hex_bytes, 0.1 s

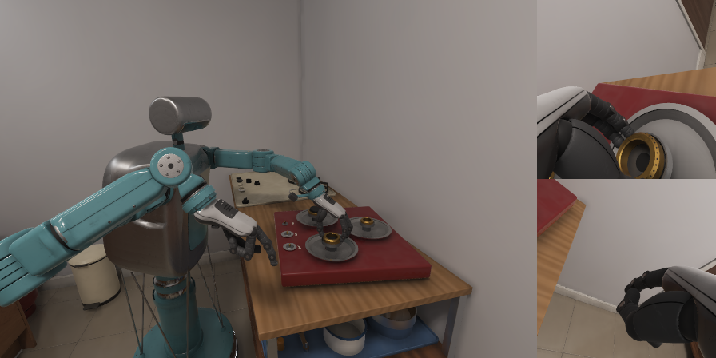R -70 296 421, 0 100 0, 97 0 -23, 0, tips 32 78 95, 29 110 121, 5 40 64. L 185 419 721, 0 100 0, -89 0 47, 49, tips 15 -14 125, 21 -79 126, 4 -77 125. Base. Camera 529, -1 29 96, 100 5 0

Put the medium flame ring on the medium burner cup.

800800800800800800FFF800800800800800800800800800802800814800800800A407F686280C8087B68037FB7E0801800800800
